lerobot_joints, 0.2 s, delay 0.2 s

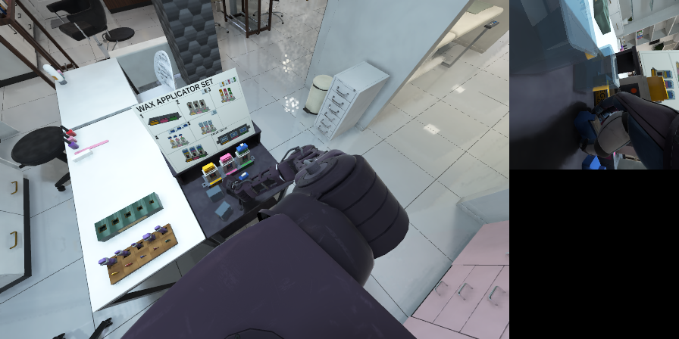R joints 25 39 -83 80 -25 -45 63, 420 -207 16, 25 -43 -87, 87 48 1, 29, tips 13 18 105, 20 60 105, 5 58 105, -8 33 55, -18 33 50. Torso joints 815. Base. Head -44 61. Camera 97 -48 784, 35 -34 -87, -69 -72 0
{"j1.pos": 24.6, "j2.pos": 39.1, "j3.pos": -82.9, "j4.pos": 80.1, "j5.pos": -25.1, "j6.pos": -45.3, "j7.pos": 62.9, "grip.pos": 35, "thumb_x.pos": 12.8, "thumb_y.pos": 17.9, "thumb_z.pos": 104.6, "index_x.pos": 19.8, "index_y.pos": 59.7, "index_z.pos": 105.5, "middle_x.pos": 5.0, "middle_y.pos": 58.4, "middle_z.pos": 105.3, "ring_x.pos": -7.8, "ring_y.pos": 33.4, "ring_z.pos": 54.9, "little_x.pos": -18.0, "little_y.pos": 33.0, "little_z.pos": 50.0, "t1.pos": 815.3, "forward.pos": 0.0, "left.pos": 0.0, "turn_left.pos": 0.0, "pan.pos": -43.9, "tilt.pos": 60.9}

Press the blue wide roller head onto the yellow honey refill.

{"j1.pos": 24.6, "j2.pos": 39.1, "j3.pos": -83.0, "j4.pos": 80.0, "j5.pos": -24.9, "j6.pos": -45.2, "j7.pos": 62.8, "grip.pos": 8, "thumb_x.pos": 12.4, "thumb_y.pos": 22.6, "thumb_z.pos": 104.6, "index_x.pos": 19.6, "index_y.pos": 51.7, "index_z.pos": 105.7, "middle_x.pos": 5.0, "middle_y.pos": 51.9, "middle_z.pos": 105.3, "ring_x.pos": -7.9, "ring_y.pos": 33.4, "ring_z.pos": 55.0, "little_x.pos": -17.8, "little_y.pos": 32.7, "little_z.pos": 49.9, "t1.pos": 815.3, "forward.pos": -0.1, "left.pos": -0.2, "turn_left.pos": 0.0, "pan.pos": -43.9, "tilt.pos": 60.9}
